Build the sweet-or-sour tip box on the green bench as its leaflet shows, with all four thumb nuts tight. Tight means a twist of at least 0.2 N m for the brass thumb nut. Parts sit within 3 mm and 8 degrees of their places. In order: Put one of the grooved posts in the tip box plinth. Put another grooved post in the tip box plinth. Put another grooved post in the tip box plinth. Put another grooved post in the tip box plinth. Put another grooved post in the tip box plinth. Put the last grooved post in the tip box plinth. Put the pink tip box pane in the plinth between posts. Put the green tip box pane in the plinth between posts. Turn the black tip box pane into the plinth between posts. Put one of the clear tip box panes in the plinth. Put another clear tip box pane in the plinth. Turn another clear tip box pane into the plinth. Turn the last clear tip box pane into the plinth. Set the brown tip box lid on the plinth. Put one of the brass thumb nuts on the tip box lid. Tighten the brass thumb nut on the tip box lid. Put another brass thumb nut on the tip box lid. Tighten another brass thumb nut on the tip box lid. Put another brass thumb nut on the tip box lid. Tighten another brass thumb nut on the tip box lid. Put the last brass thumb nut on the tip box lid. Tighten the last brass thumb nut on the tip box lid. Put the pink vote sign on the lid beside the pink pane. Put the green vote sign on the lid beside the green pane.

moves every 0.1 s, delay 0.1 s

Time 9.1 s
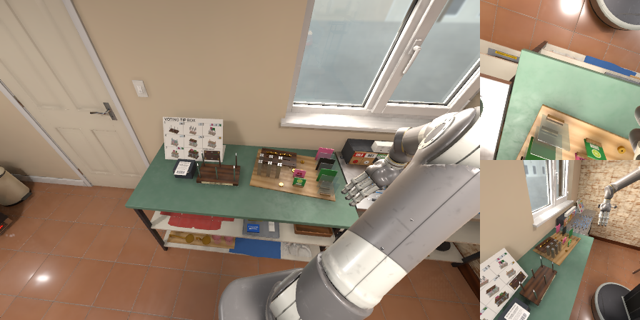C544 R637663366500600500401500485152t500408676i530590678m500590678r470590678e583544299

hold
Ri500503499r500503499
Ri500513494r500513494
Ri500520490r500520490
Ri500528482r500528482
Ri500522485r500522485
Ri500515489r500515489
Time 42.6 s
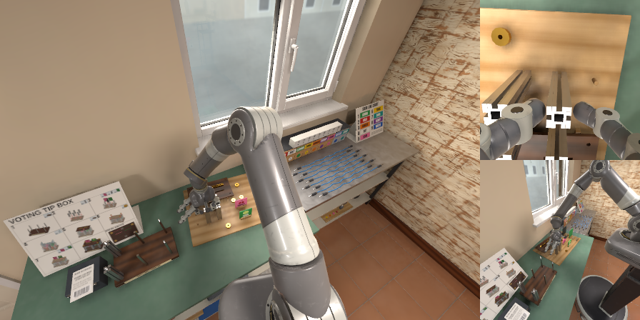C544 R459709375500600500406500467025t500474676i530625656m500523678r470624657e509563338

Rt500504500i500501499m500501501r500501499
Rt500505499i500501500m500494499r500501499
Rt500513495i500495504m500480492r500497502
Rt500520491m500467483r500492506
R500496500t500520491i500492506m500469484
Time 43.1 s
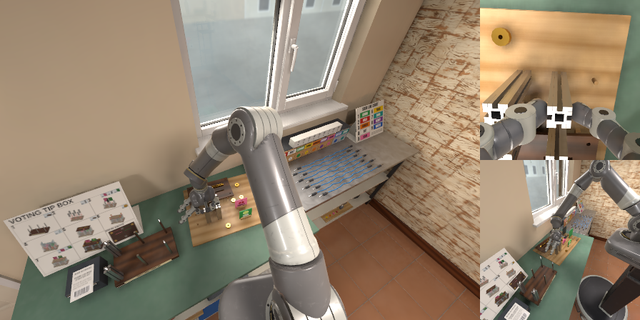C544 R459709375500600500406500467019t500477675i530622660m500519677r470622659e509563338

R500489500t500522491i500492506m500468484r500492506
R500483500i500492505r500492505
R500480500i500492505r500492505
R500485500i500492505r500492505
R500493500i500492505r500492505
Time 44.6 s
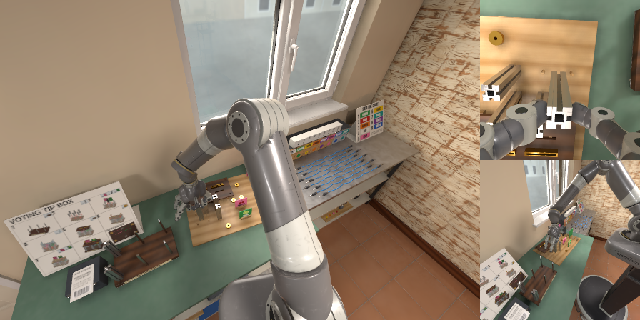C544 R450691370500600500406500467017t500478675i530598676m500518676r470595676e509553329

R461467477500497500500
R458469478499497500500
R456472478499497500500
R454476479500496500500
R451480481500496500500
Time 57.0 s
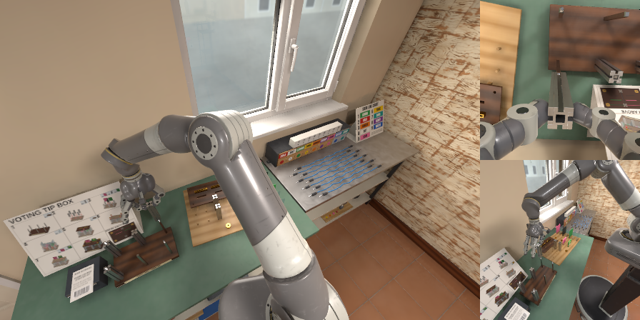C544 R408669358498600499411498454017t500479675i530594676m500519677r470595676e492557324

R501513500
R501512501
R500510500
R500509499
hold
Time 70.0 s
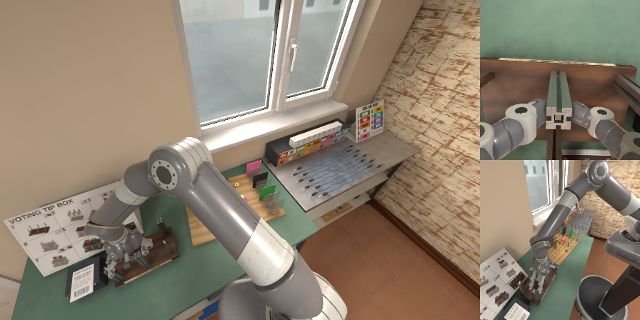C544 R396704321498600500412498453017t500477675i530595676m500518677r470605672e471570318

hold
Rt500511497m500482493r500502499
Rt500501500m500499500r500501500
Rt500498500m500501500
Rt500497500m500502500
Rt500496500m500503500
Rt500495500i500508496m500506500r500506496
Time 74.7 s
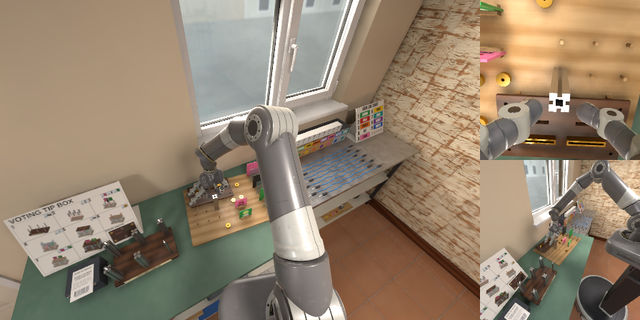C544 R468702394500600500406500467035t500470676i530624657m500528678r470622659e519565343

R501515500
R500511500
R500506500
hold
hold
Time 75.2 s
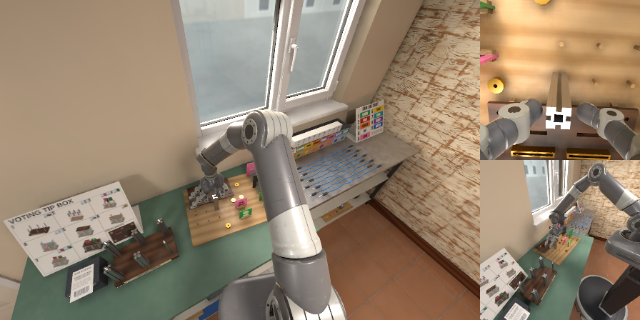C544 R468709394500600500406500466035t500470676i530624657m500528678r470622659e517569345

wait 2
Rt500509500m500493501r500503498
Rt500503499m500498500
Rt500511497i500498502m500486496r500499500
Rt500506500i500500499m500495500r500501499
Rt500504501
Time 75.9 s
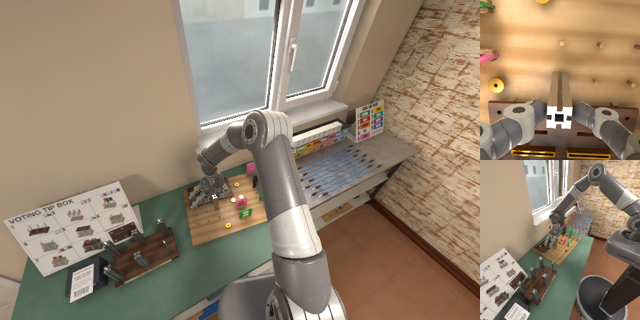C544 R468709394500600500406500466021t500476675i530624658m500520677r470623658e517569345

Rt500504499i500499500m500493498r500500501
Rt500513494i500499501m500478490r500493506
Rt500520490i500496503m500469484
R500496500t500518491i500494504m500471486r500490508
R500488500t500519491i500493505m500470485r500494504
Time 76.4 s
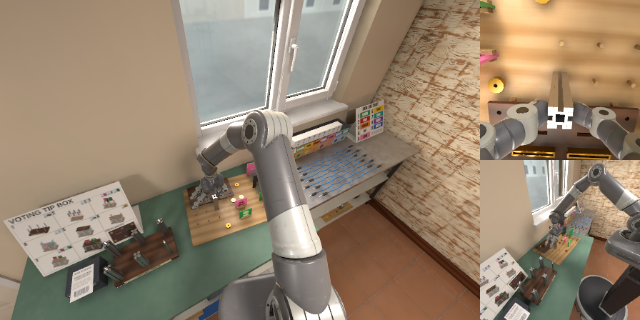C544 R468709394500600500406500466017t500479675i530616665m500519677r470615665e517569345

R500483500i500496503m500469485r500496503
R501481500
R501485500i500501499r500501499
R500493499
hold
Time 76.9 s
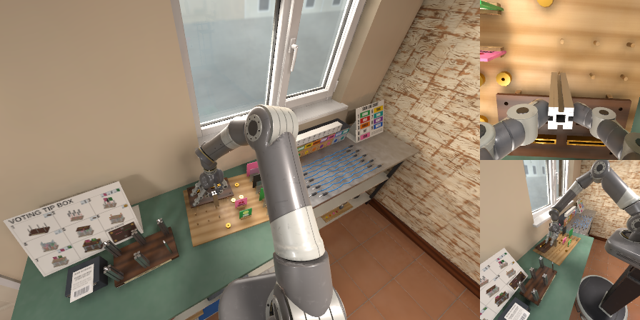C544 R468701394500600500406500467017t500479674i530606672m500519677r470608670e519564342

Rr500497502
Rr500495503
R498496498
R494492493
R488487486r500498501
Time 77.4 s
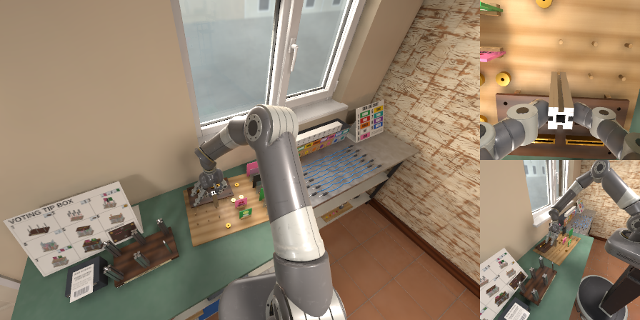C544 R467699393500600500406500467017t500479674i530603673m500519677r470603673e519563341

R482483479e497488490
R477479472499499500500r500498501e495485486
R473476466499498501500
R469475462500497501500m500469484r500498501
R467474460500497500500
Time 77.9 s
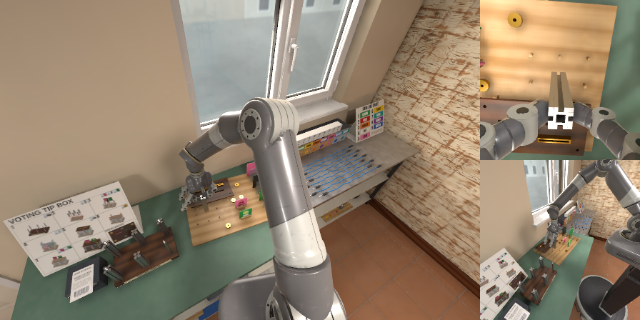C544 R455689379499600500407499464017t500479674i530603673m500519677r470602674e516556335

R468475460499496500500
R469476460499496501500r500498501
R470476459499497501500
R470476458499496501500
R470477458
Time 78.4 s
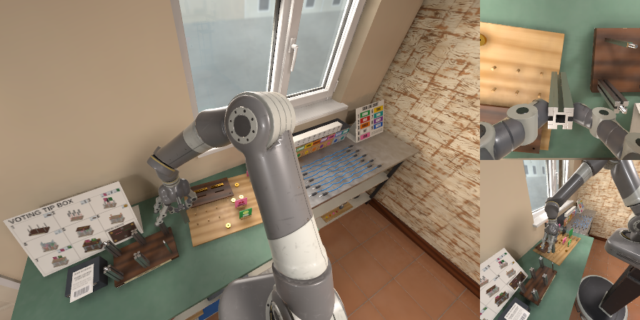C544 R437675356498600500409498458017t500479674i530603673m500519677r470600675e510547322

R471479460499497500500
R475482463499497500500
R479485470
R484490478
R489496485
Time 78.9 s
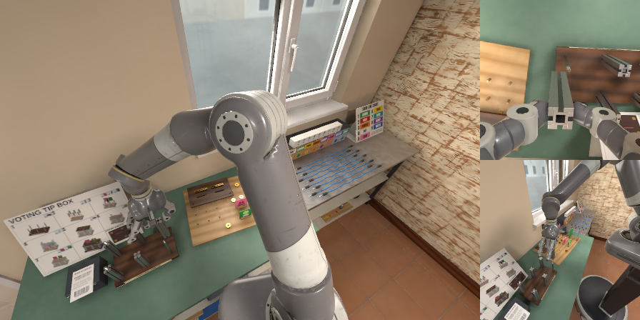C544 R423665337498600499411497454017t500479674i530603673m500519677r470599675e505542313

R494504492500499501500
R498510497
R500510499
R500505500
R501501500
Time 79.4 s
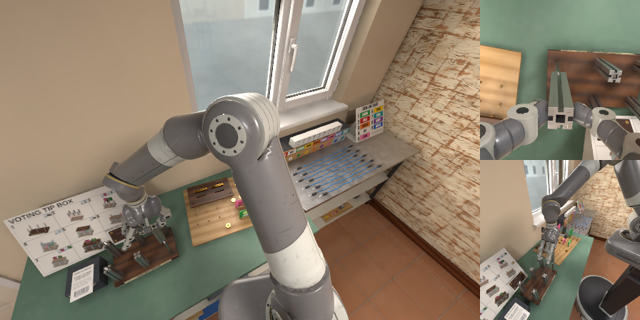C544 R421668333497600499412497454017t500479674i530603673m500519677r470599675e502544313

hold
hold
R500505500
R500510500500500499500
R500512501
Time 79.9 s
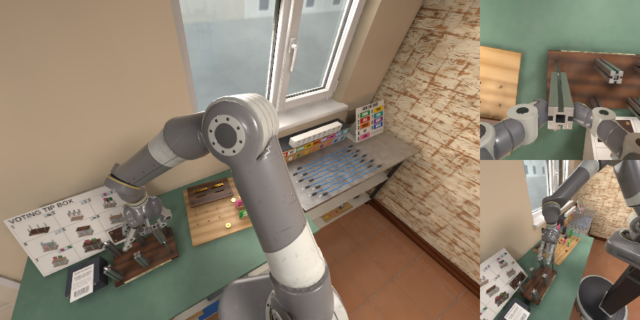C544 R421670333497600499412497453017t500479674i530603673m500519677r470599675e502544313

R500512501
R501511500
R501509499
R500505499
hold
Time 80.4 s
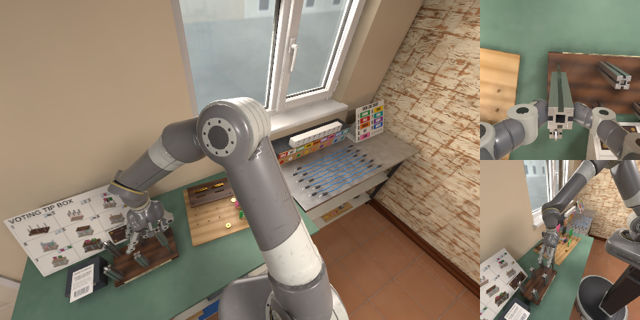C544 R421676333498600499411498454017t500479674i530603673m500519677r470599675e499547316

hold
R500510500
R500523500
R500534501
R500539500
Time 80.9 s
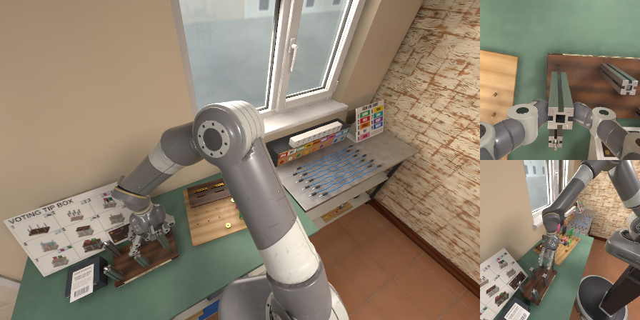C544 R421683333498600499411498454017t500479674i530603673m500519677r470599675e497549318

R501541500
R500538500
R500529500
R501519500
R500509499
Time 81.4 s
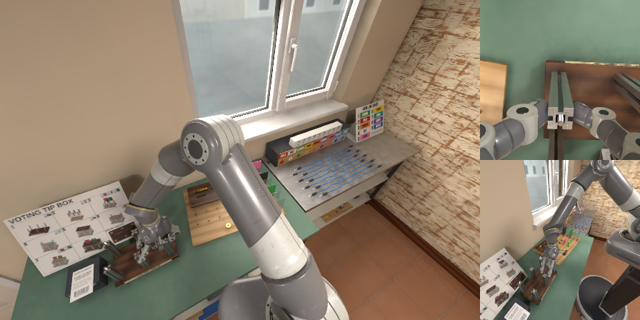C544 R421704334498600499411498454017t500479674i530603673m500519677r470599675e487561324

hold
hold
R501501500t500514495i500504498m500476489r500499500
Rt500505498i500501499m500491497
Rt500499500i500499500m500501500r500501500
Rt500498500i500499501m500502500r500501500
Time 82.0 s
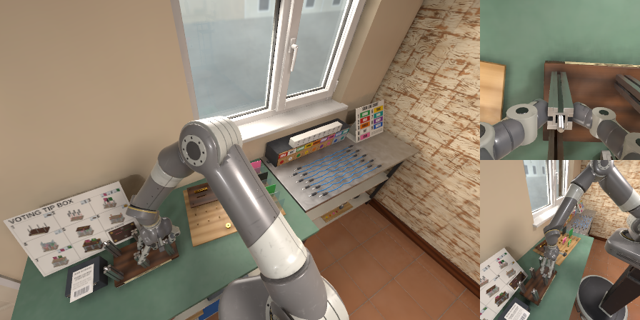C544 R421704334498600499411498454018t500478674i530605672m500519676r470598675e486561324

Rt500497500i500496502m500503500
Rt500496500m500503500
Rt500492501i500511493m500508501r500512493
Ri500516489m500507501r500514491
Ri500515490r500513491
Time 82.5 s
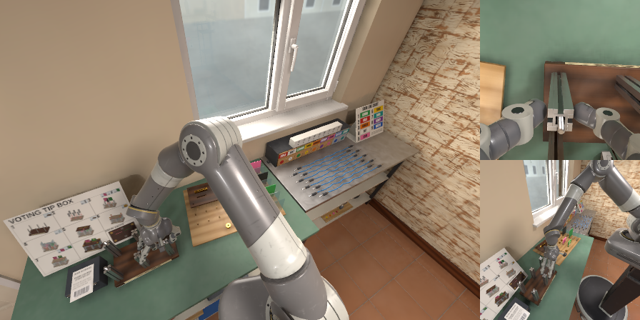C544 R421705333498600499411498454028t500473675i530602673m500524677r470602674e487561324

Ri500511492r500510492
R500498500i500510492r500512490
R500488500t500499500m500501500r500510492
R500476500r500507494
R501471500
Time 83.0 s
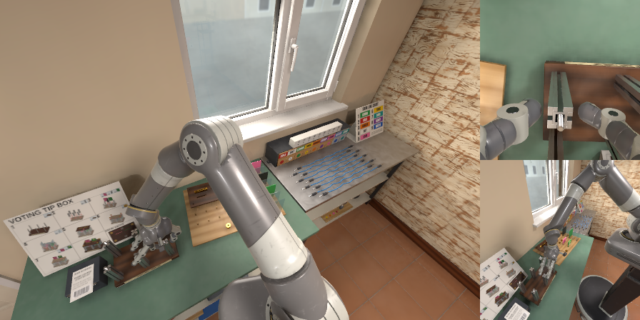C544 R421703333498600499411498454037t500469675i530622659m500529678r470621660e488560323

R500472500i500501499
R500483500
hold
Ri500502498
Ri500502498
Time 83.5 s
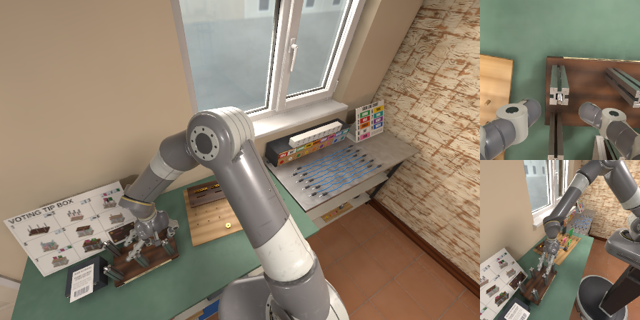C544 R421692333497600499412497453038t500468675i530623659m500530678r470624657e492554321

Rt500499501m500501501
Rt500491504i500497502m500509503r500496504
Rt500471507i500487510m500523505r500485512
Rt500453503i500476515m500544503r500475517
Rt500449497i500480512m500546499r500473517
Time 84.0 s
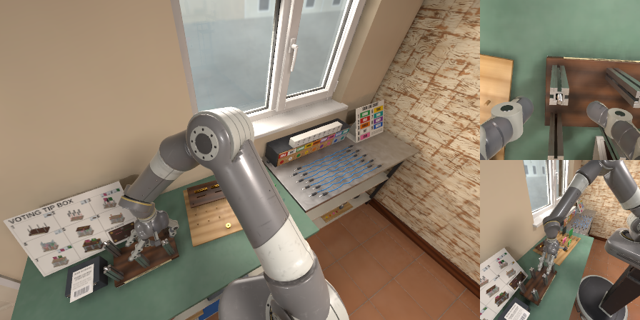C544 R421692333498600499411498454084t500445682i530607671m500552683r470612667e492554321

Rt500465495i500488506m500533496r500479511
Ri500498500m500521495
Rt500489496
Ri500504497
R501499502t500500498i500497497m500497499r500495500
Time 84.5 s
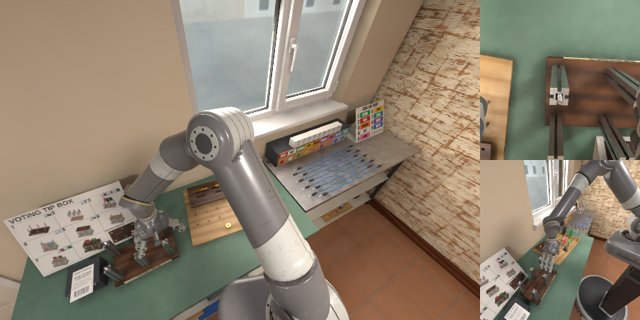C544 R421692333498600499411498454152t500409677i530589681m500590678r470591678e492554321

R505498507500502500500t500510499i500489497m500488499r500487500
R511498514500504500500t500512500m500488500
R519499522500506500500t500511500m500489500r500489500
R523499528499508501500t500508500i500491499m500488500r500489500
R525500530499510501500t500507500i500488500m500488500r500488500
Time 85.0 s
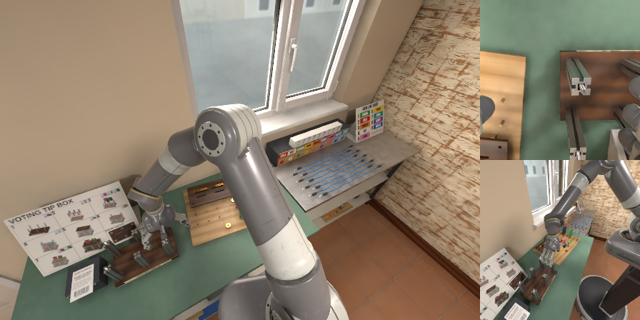C544 R427691341498600499408497460131t500421676i530578678m500576678r470576678e496553322

R526501531500511500500t500506499i500488500m500488500r500489500
R526501531500511500500t500507499i500488500m500488500r500489500
R525501531500512501500t500507499i500488500m500488500r500488500
R525502531500513501500t500508500i500488500m500488500r500488500
R525502530500513500500t500509500i500488500m500488500r500488500
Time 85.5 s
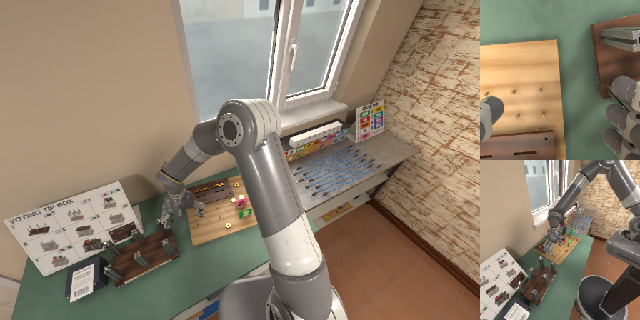C544 R442692360496600499401495484100t500432676i530557678m500555678r470556678e507552327

R526502530500513500500t500510500i500488500m500488500r500488500
R526501531500514501500t500511500i500488500m500488500r500488500
R526501531500514501500t500511500i500488500m500488500r500488500e516503510
R525502531500514500500t500511500i500488500m500488500r500488500e515504510
R525502531500515500500t500510500i500488500m500488500r500488500
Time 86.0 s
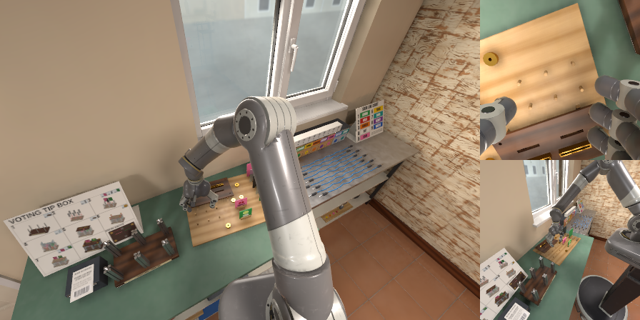C544 R456693375495600500400495508072t500444676i530541678m500539678r470541678e513554331

R525502531501515501500t500512500i500488500m500488500r500488500
R525501530501515501500t500512500i500488500m500488500r500488500
R526501531501515501500t500512500i500488500m500488500r500488500
R525501531500515501500t500512500i500489500m500495500r500494500
R525501531500515501500t500512500i500495500m500495500r500494500
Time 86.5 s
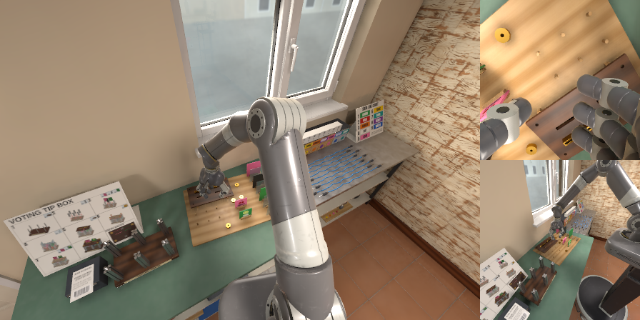C544 R470694393494600503407493537039t500460676i530524678m500522678r470523678e520556336

R525501530501515500500t500512500i500496500m500497500r500496500
R526501530501515500500t500512500
R525501530501515501500t500505500i500499500m500499500r500499500
R525501531501515501500t500505498i500496499m500496499r500496499
R526500531501514500500t500503500i500499500m500499500r500499500
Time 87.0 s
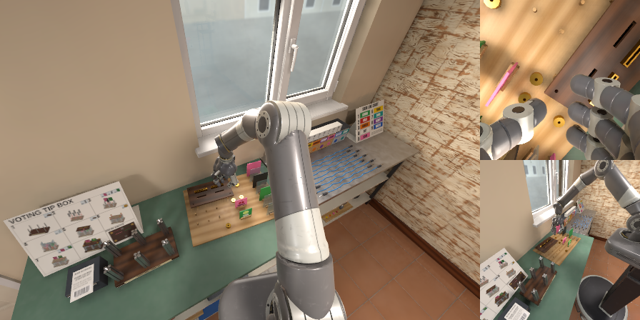C544 R485694412493600505424492564020t500474676i530518678m500518678r470518678e526562341

R525500531501514500500t500505500
R525500531501514501500i500501500m500501500r500501500
R525501530501513501500t500501500i500499500m500500499r500500499
R526500531501512500500t500502500i500501500m500501500r500501500
R525500531501512500500
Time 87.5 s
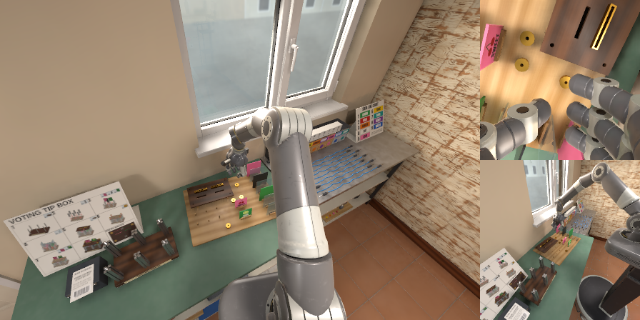C544 R498695427494600507441491580015t500478676i530517678m500517677r470517678e529567346

R525500531501512500500
R525500531501511500500
R525501531501510500500
R525501530501510500500
R525501530501508500500
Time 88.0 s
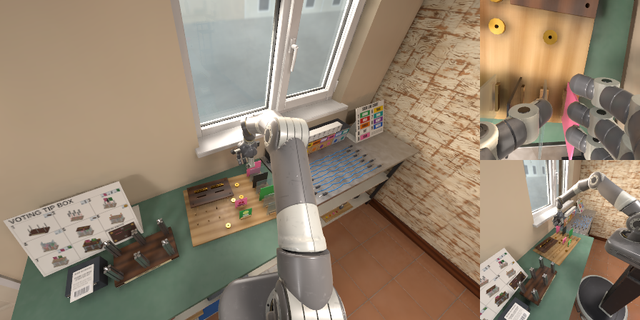C544 R513695444496600509460490591015t500480676i530518678m500518678r470518678e532578352

R524502530501506500500
R521503525
R516504519
R508506511
R503509504
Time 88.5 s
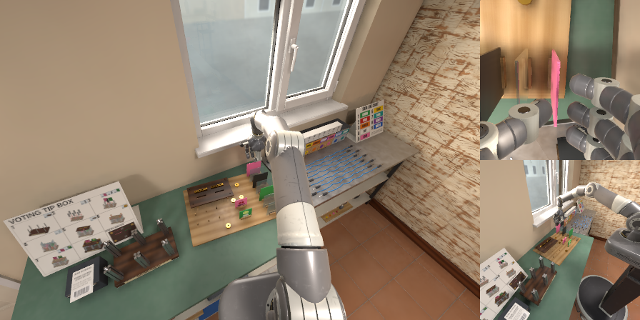C544 R524696458496599510467490594014t500480676i530518678m500518678r470518678e535593358

R500507501
R500502501
hold
hold
R500507499
R501513498
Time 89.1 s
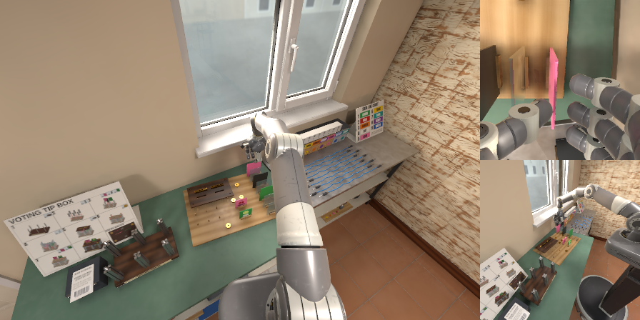C544 R524699458497599510467489594014t500480676i530518678m500518678r470518678e535596359

R501518499501501501500
R500518500
R500515500500500500500
R500511500
R500506500
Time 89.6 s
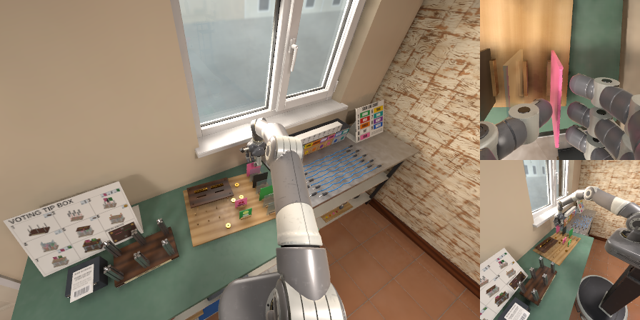C544 R524707458496599511467489594014t500480676i530518678m500518678r470518678e535600360

hold
hold
hold
Rt500504500i500496500m500496500r500496500
Ri500495500m500495500r500495500
Rt500504500r500495500
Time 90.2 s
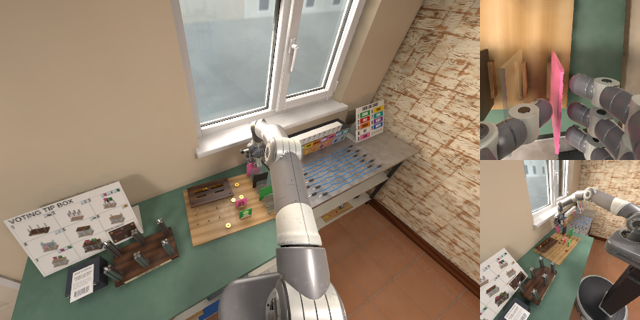C544 R524709458496599511467489594014t500480676i530518678m500517678r470518678e535601360

Rt500504500i500495500m500495500r500495500
Rt500504500i500495500m500495500r500495500
Rt500504500i500495500m500495500r500495500
Rt500502500i500495500m500495500r500495500
Rt500508496i500497498m500497498r500496498
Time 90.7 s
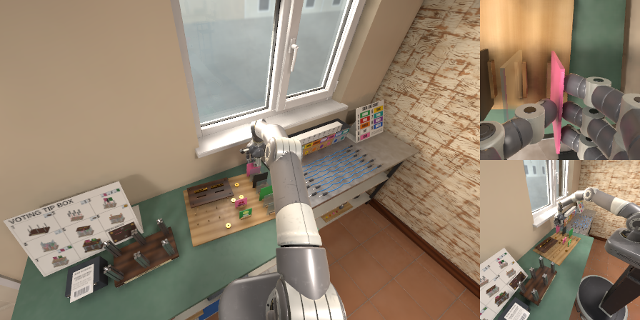C544 R524709458496599511467489594001t500485676i530510678m500510678r470510678e535601360

Rt500516492i500493496m500493496r500493496
Rt500523487i500490494m500490494r500490494
R500499500t500522489
R500493500m500489495r500489495
R500486500i500489496
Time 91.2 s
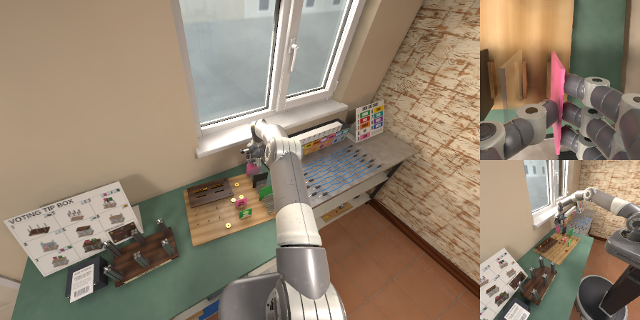C544 R524709458496599511467489594000t500488675i530509677m500509677r470509677e535601360

R500482500
R500484499
R500490500
hold
hold
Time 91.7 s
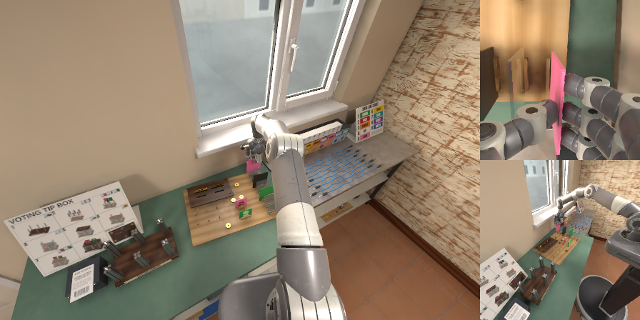C544 R524701458496599511467488594000t500488675i530509677m500509677r470509677e535596359

hold
hold
R493497495
R485494490
R474492484
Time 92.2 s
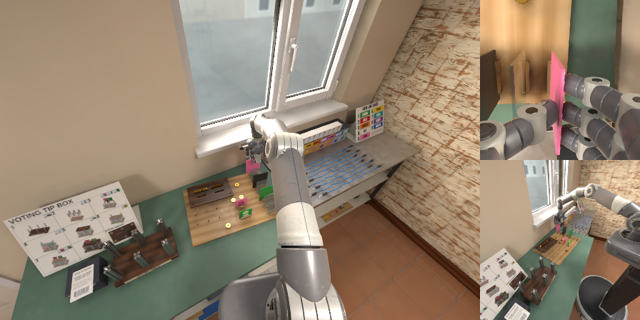C544 R522701456496599511467489594000t500488675i530509677m500509677r470509677e535595358

R465493478
R457493473
R453492470
R451491468
R450492468
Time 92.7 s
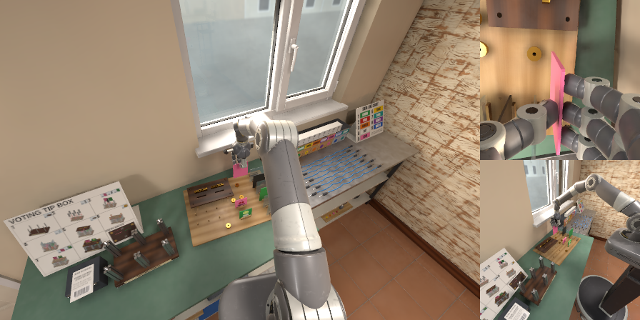C544 R500697443496599511467488594000t500488675i530509677m500509677r470509677e526581353

R450493468e478482486
R450493467499499500500e479484486
R451491466500498500500
R451490465500498500500
R451490465499498500500
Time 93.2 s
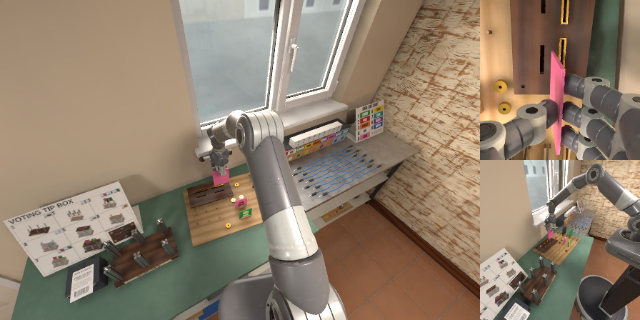C544 R472692425496599511466488593000t500488675i530509677m500509677r470509677e513569344

R453491465499498500500
R454490464500498500500
R454489462500498501500
R454488462499498501500
R455488463499498500500
